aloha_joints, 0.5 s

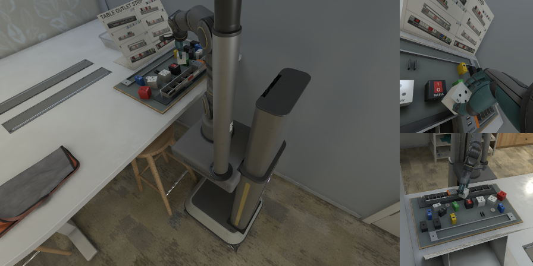R joints 41 -9 14 117 -17 39 33, 410 -199 1116, 0 1 -100, 66 -75 -1, 40, tips 13 13 104, 17 65 105, 3 66 105. Torso joints 585. Base. Camera -245 470 1607, 42 -48 -77, -80 -60 -6
[0.707, -0.152, 0.240, 2.037, -0.302, 0.676, 0.567, 0.50, 0.013, 0.013, 0.104, 0.017, 0.065, 0.105, 0.003, 0.066, 0.105, 0.585, 0.000, 0.000, 0.000]

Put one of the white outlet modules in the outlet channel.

[0.437, -0.255, -0.338, 2.125, 0.457, 0.806, -0.950, 0.32, 0.014, 0.029, 0.101, 0.017, 0.055, 0.103, 0.003, 0.059, 0.104, 0.585, 0.000, 0.000, 0.000]
